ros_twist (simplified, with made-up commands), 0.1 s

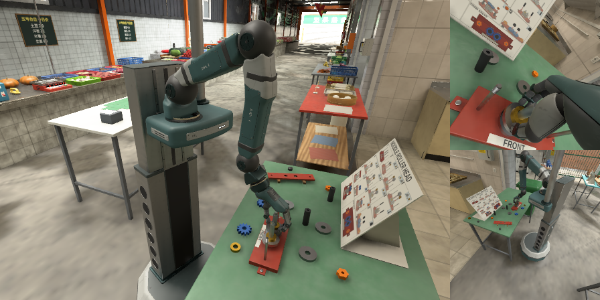R 461 61 64, 0 0 -100, 99 11 0, 35, tips 15 22 124, 24 72 125, 6 72 125. Base. Camera 795 -515 652, -64 64 -44, 70 71 1

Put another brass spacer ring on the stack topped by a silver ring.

twist: {linear: {x: 0.001, y: 0.003, z: 0.092}, angular: {x: 0.00, y: 0.00, z: 0.00}}
gripper: {position: 0.037}
thumb: {thumb_x: 0.000, thumb_y: 0.000, thumb_z: 0.000}
index: {index_x: 0.000, index_y: 0.000, index_z: 0.000}
middle: {middle_x: 0.000, middle_y: 0.000, middle_z: 0.000}
cmd_vel: {linear: {x: 0.000, y: 0.000}, angular: {z: 0.00}}
